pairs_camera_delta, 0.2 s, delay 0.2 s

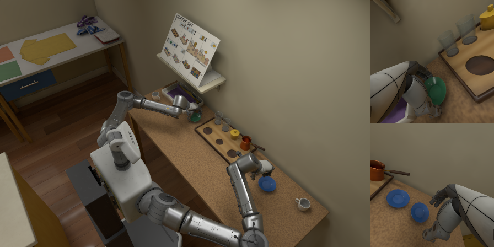R 388 264 1376, 6 66 75, 92 -32 21, 69, tips 12 8 134, 26 93 136, 7 93 135, -11 43 71. L 66 -42 1846, 3 67 75, -79 47 -39, 67, tips 12 -10 134, 26 -94 135, 6 -92 135, -11 -43 67. Base. Camera 1360, -1 -68 -74

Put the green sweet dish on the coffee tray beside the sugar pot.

R: position x=+0 y=+0 z=+0 grip=+1 thumb thumb_x=+0 thumb_y=+0 thumb_z=+0 index index_x=+0 index_y=-1 index_z=+0 middle middle_x=+0 middle_y=+0 middle_z=+0 ring ring_x=+0 ring_y=+1 ring_z=-1 | L: position x=+0 y=-1 z=-2 grip=-18 thumb thumb_x=+0 thumb_y=-12 thumb_z=+0 index index_x=-1 index_y=+11 index_z=+0 middle middle_x=+0 middle_y=+5 middle_z=+0 ring ring_x=+0 ring_y=-1 ring_z=-5 | base forward=+0 left=+0 turn_left=+0.0
